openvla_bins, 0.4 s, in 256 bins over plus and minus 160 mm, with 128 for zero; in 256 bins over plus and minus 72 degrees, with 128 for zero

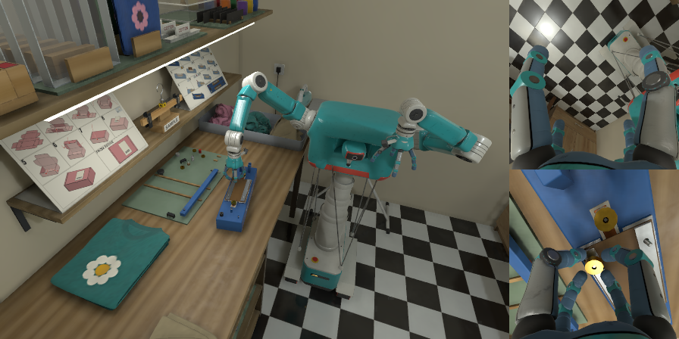R -96 39 1424, -3 81 58, 17 58 -80, 30, tips 0 -22 123, 21 0 122, 0 21 123, -22 0 122. L 518 -23 1112, -4 82 58, -95 -21 23, 126, tips 0 73 123, 73 0 123, 0 -73 123, -73 0 123. Base. Camera 1773, 4 -81 -58

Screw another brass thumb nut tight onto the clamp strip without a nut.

128 126 126 128 128 128 69 128 128 128 129 128 129 128 129 128 128 128 128 128 128 128 128 128 128 255 128 128 128 128 128 128 128 128 128 128 128 128 128 128 128
